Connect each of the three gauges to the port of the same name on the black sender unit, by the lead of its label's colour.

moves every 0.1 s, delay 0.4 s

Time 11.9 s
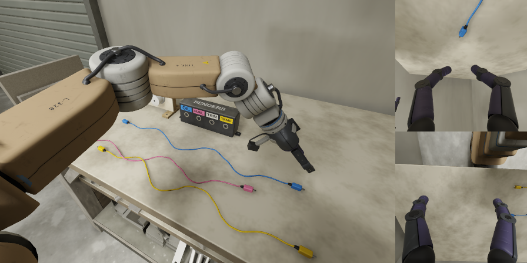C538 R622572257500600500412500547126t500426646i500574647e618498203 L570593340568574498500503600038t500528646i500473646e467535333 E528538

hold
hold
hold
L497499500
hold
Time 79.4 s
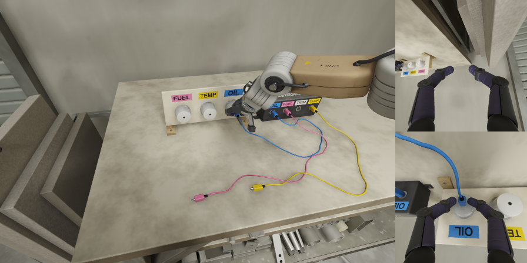C540 R538606400495574567400500492027t500479645i500523646e582534319 L390573321512565575401501515029t500523646i500478647e359538221 E489540

hold
R502497498500499500500
R502491492500497500500
R503484485501495500500
R501476476501491500500
R497473470501487501500
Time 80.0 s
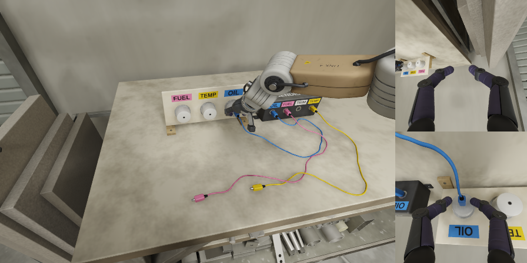C540 R538605400495574567400500492035t500474646i500526646e581534319 L390573321512565575401501515029t500523646i500478647e359538221 E489540

R492477468501483501500
R486484468501482500500
R482491470501482500500
R479496473501481501500
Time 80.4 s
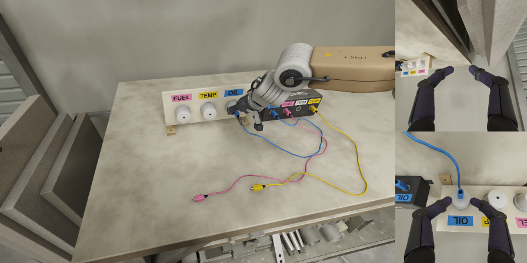C540 R539599394490574567401500484035t500474646i500526646e589530317 L390573321512565575401501515029t500523646i500478647e359538221 E489540

R478500474501481501500e510502496
R478502473501481502500e508503497
R480502473501481502500
R482502471501481501500
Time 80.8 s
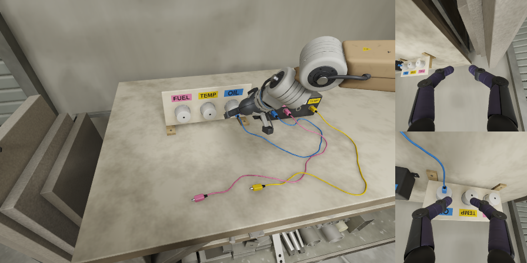C540 R531592380470572563410500457035t500474646i500526646e599527312 L390573321512565575401501515029t500523646i500478647e359538221 E489540

R484502470501481501500
R485502469501482502500
R487502466501482502500
R488502464501481502500
